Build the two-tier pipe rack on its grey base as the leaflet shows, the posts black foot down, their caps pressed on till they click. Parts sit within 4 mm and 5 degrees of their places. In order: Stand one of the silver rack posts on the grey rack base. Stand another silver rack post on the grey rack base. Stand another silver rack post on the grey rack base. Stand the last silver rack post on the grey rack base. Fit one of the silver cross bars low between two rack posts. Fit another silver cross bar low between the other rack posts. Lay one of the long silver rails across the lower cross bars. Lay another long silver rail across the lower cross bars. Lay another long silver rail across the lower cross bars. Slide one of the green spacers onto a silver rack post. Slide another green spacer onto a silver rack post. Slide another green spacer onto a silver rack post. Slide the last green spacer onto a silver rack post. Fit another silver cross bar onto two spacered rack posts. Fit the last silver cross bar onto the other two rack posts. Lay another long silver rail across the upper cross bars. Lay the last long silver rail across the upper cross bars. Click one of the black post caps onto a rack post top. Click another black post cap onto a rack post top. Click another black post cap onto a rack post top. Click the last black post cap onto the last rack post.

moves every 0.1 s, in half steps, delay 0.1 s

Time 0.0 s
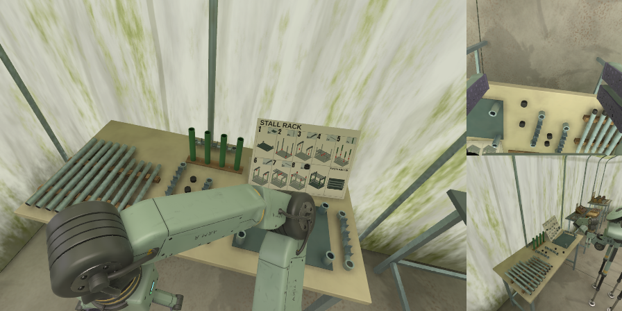C544 R472618271500600500400500507120e541600311

hold
B500501499
B500503497
B500506495
B500509492
B500512489
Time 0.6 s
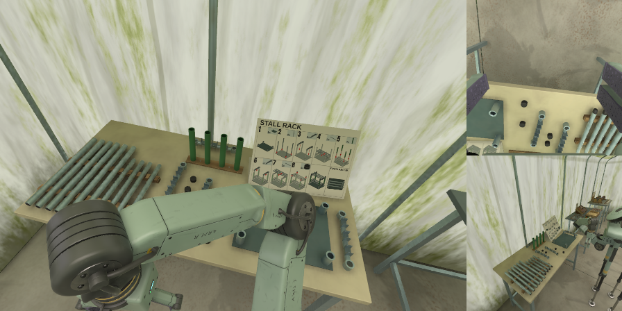C544 R472618272500600500400500508120e541600311

B499515486
B499519483
B499521481
B500524479
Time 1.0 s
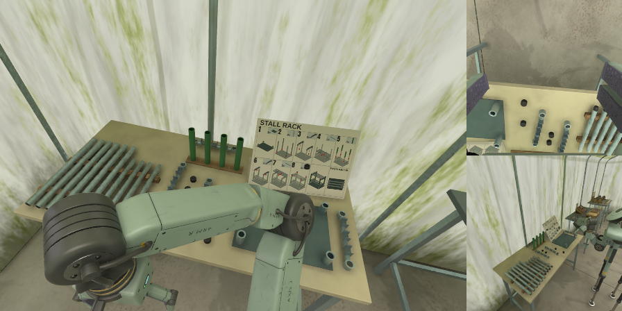C544 R469618274500600500401500512120e540600310

B500526476
B500529473
B500531471
B500534469
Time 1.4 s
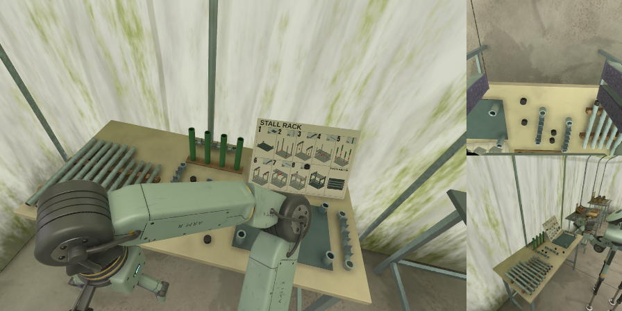C544 R465618279500600500402500519120e538600309

B500536467
B499538466
B499539465
B500541463
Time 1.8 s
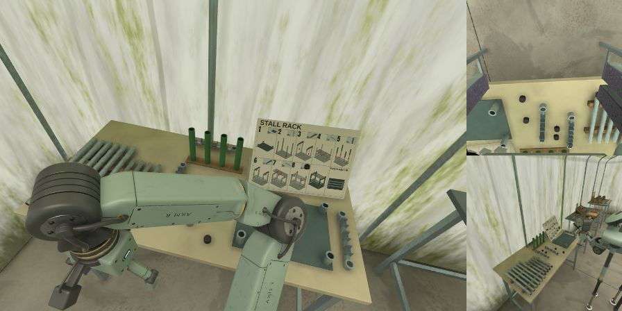C544 R460618285500600500404500528120e535600309

B500542462
B500544460
B500545459
B500544459
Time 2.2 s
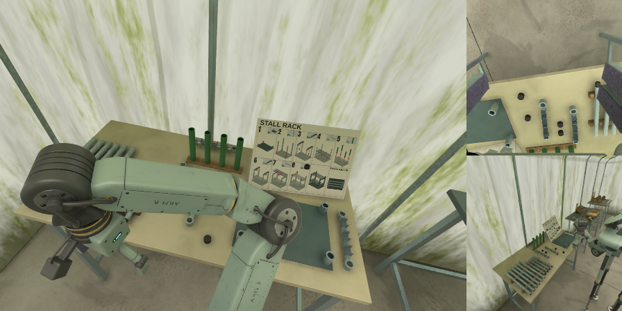C544 R454618293500600500408500539120e532600308

B500545458
B500546458
B500546458
B500546458
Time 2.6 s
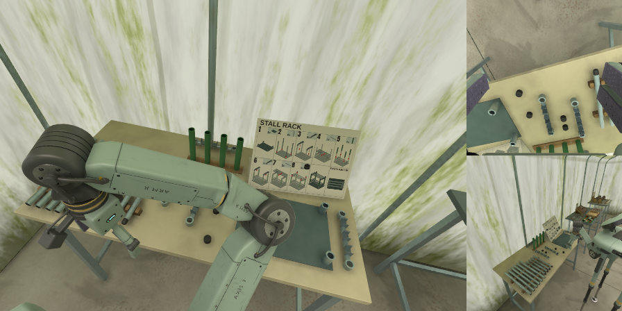C544 R449618303500600500413500550120e528600308

B501546458
B501546459
B500545460
B500544460
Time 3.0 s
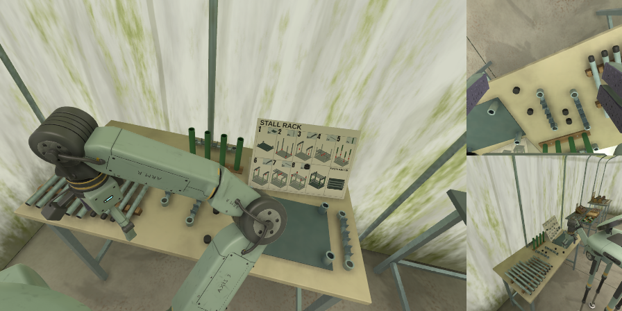C544 R446618314500600500420500560120e525600309

B500543460
B500542461
B500541462
B500538466
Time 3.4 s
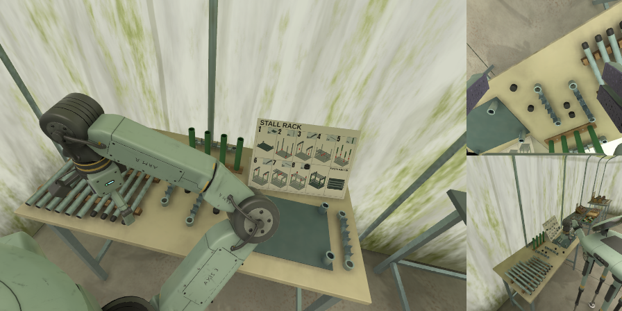C544 R444618324500600500428500569120e522600310

B499538466
B499536468
B500533469
B500530472
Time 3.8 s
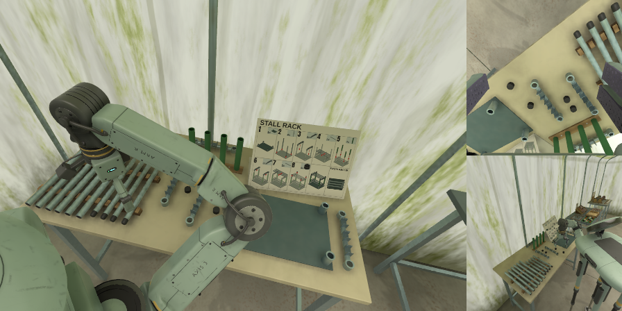C544 R442618333500600500435500576120e519600311

B500528474
B499525477
B499522480
B500520482
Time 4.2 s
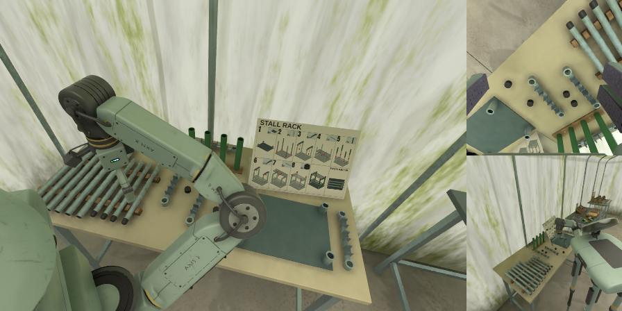C544 R442618340500600500442500581120e517600312

B500518484
B500515487
B499511490
B500508492
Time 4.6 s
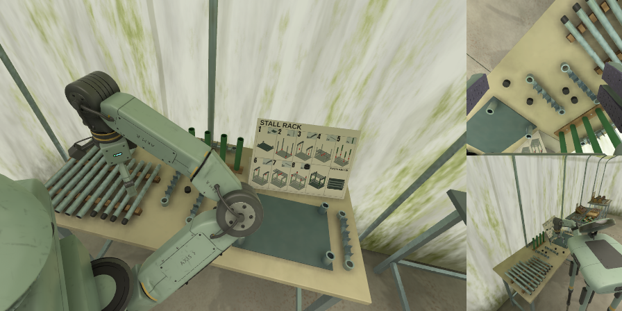C544 R442618344500600500446500584120e515600312

B500505495
hold
hold
hold
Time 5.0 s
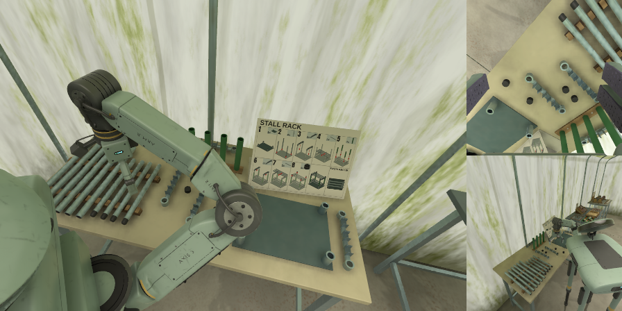C544 R443618345500600500447500585120e515600313

hold
hold
R499506504498506499460
R497512510498512499460
R494522518498522496460
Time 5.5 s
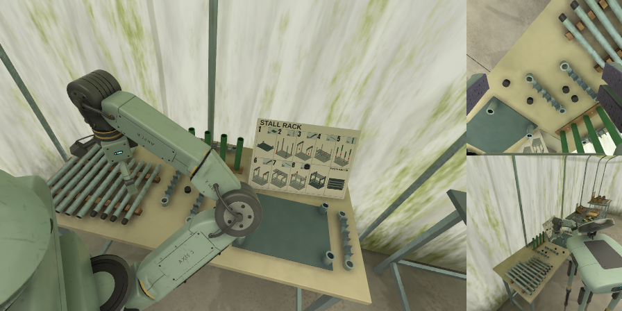C544 R443619346500600500448500586119e515600312

R493528522497530495460
R490532525495536493460e486496517
R492532527496538492460e487504530
R492532527496536492460e489512537
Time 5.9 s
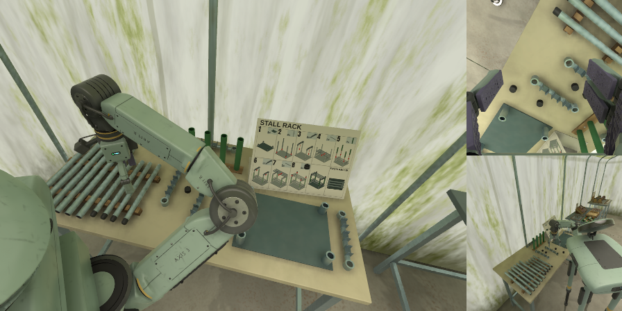C544 R441624350504600496467505594090e513598313

R490532525495538493460e490512535
R490532525497536495460e492518537
R493532525497536495467e489512530
R493532525495536493500e489508524
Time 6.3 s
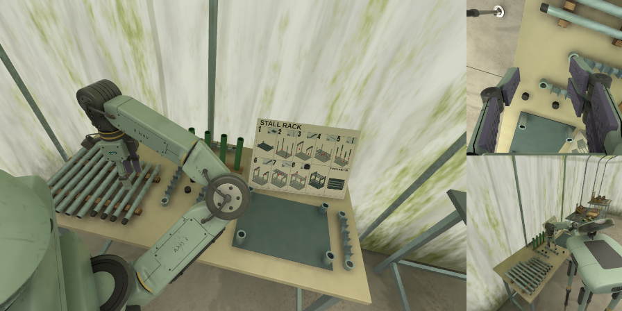C544 R439631356507599491495509599053e510600321

R493532525495536493500e488514531
R491530524497536495500e489512527
R491532524498538493500e487504520
R491532524496538492500e489514527
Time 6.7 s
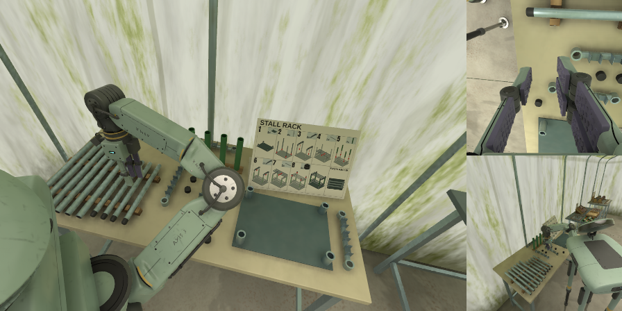C544 R437638361509598485522513597029e508603327

R490532525495536493500e489520530
R492534527495536493500e490510520
R494532523497536495500
R493532522497538495500e492504514
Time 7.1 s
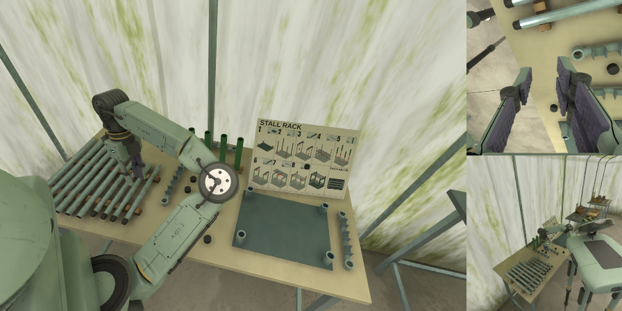C544 R436645366509597479548514586029e505605333

R493532522497538495500e495524526
R494532523495536493500e495526526
R494532523495536493500
R494532521498536493500
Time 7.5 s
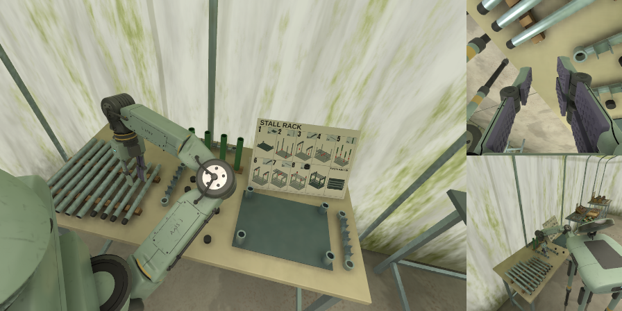C544 R434652371507596473571514569029e503608337

R492530519498536493500
R494530521497536495500e495512513
R494530521497536495500e500532520
R495530519498538493500e502530517
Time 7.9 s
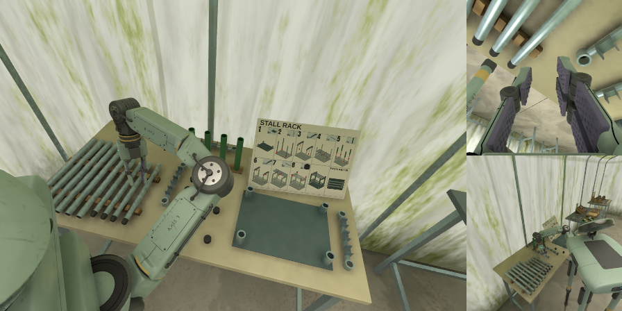C544 R433659376504595468588512547029e501609340

R495530516496538492500
R496526515496536492500
R496526515498536493500
R496526515498538493500
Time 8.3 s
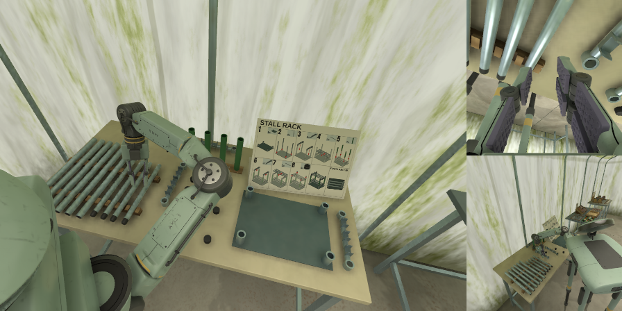C544 R432665380500594465597508521029e500614343

R496524512497536495500
R497522510498536493500e503514505
R498520509498534493500e508528509
R499514507497526495500
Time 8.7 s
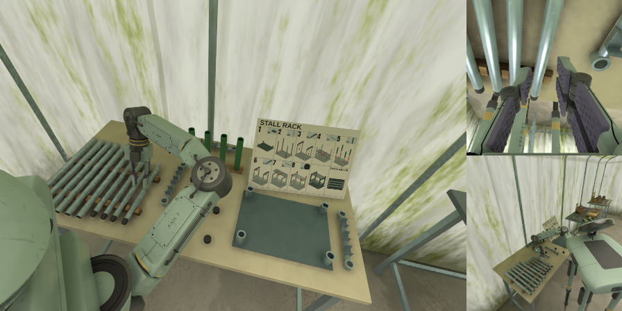C544 R431671382495593464600503493029e500615343

R499508504498516496500
R499504502501508498500
hold
R501500498500500500500
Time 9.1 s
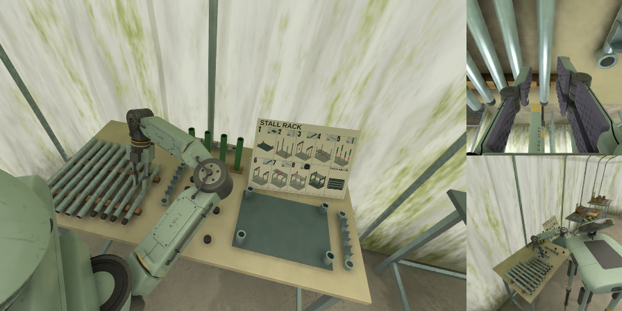C544 R431673383493593463598500479029e501617344

hold
R498502499
R498512499
R498522499
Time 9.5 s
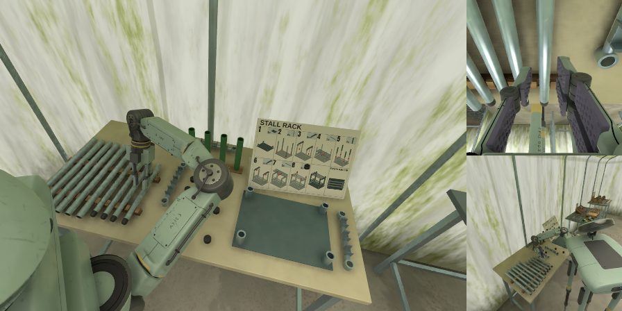C544 R431673383493593464598500479029e501617344

R498530499499500502500
R498534499
R500534500
R500532500
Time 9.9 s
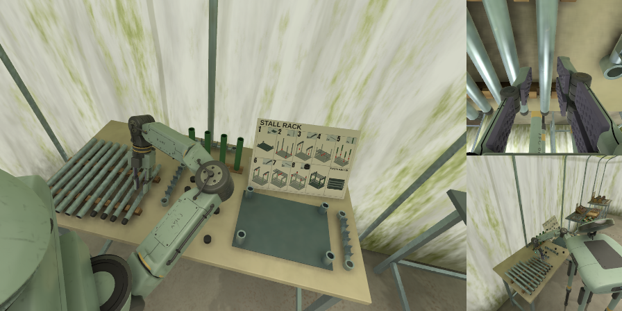C544 R430680383492593463598500479029e502620345

R500528500
R500522500
R500514500
hold
